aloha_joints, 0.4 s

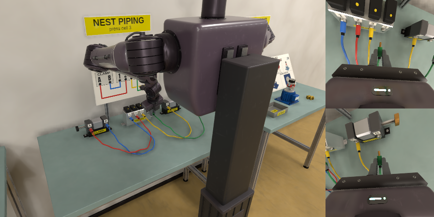R joints 85 66 -124 101 -25 -11 -55, 502 -296 99, 40 21 -89, -7 -97 -25, 12. L joints 79 13 -114 88 -42 -29 -17, 507 -45 96, 40 -21 -89, 4 -97 24, 12. Torso joints 900. Base. Camera -472 514 702, 75 -48 -46, -54 -84 1
[1.378, 0.225, -1.997, 1.535, -0.736, -0.508, -0.290, 0.11, 1.490, 1.156, -2.166, 1.771, -0.442, -0.185, -0.963, 0.11, 0.900, 0.000, 0.000, 0.000]

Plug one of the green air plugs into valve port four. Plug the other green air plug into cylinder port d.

[1.327, 0.163, -2.040, 1.389, -0.622, -0.450, -0.405, 0.00, 1.406, 1.059, -2.172, 1.612, -0.342, -0.104, -1.026, 0.00, 0.899, 0.000, 0.000, 0.000]
